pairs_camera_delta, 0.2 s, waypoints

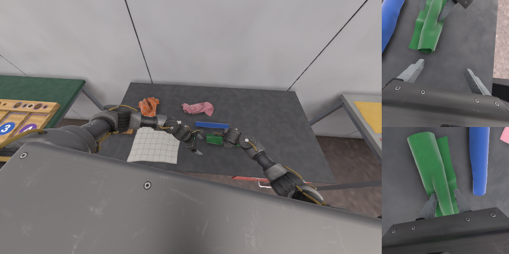R 224 82 870, 4 15 99, 9 -99 14, 42. L 63 121 830, 57 44 69, -6 86 -50, 100. Base. Head 12 60. Camera 1623, 0 -50 -87

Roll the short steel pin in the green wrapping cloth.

R: position x=+0 y=+2 z=+0 rotation rx=+5.2 ry=+0.5 rz=-0.2 grip=-3 | L: position x=+0 y=+0 z=+0 | base forward=+0 left=+0 turn_left=+0.0
